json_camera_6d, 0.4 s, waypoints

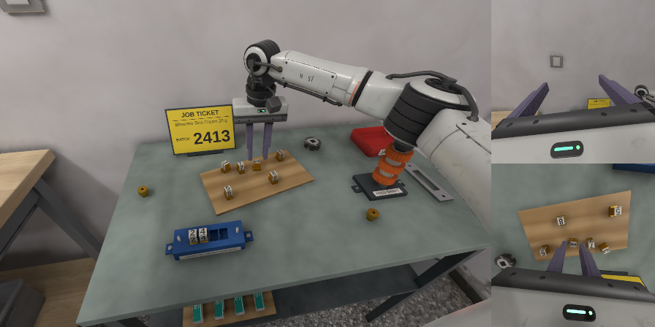R 34 -25 615, 0 75 66, -99 7 -9, 32. L -386 -146 154, -2 -61 79, 97 -19 -12, 128. Base. Head -20 41. Camera 454, 0 -75 -66
{"right": {"position": [0.034, -0.025, 0.615], "rotation": [0.111, 0.660, -0.743, -0.994, 0.071, -0.085], "gripper": 0.032}, "left": {"position": [-0.386, -0.146, 0.154], "rotation": [-0.226, -0.771, -0.596, 0.974, -0.191, -0.123], "gripper": 0.128}, "base": [0.000, 0.000, 0.000], "head": [-0.348, 0.723]}

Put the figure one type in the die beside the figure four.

{"right": {"position": [0.034, -0.002, 0.634], "rotation": [0.102, 0.661, -0.743, -0.995, 0.066, -0.077], "gripper": 0.032}, "left": {"position": [-0.386, -0.146, 0.154], "rotation": [-0.226, -0.771, -0.596, 0.974, -0.191, -0.123], "gripper": 0.128}, "base": [0.000, 0.000, 0.000], "head": [-0.347, 0.723]}
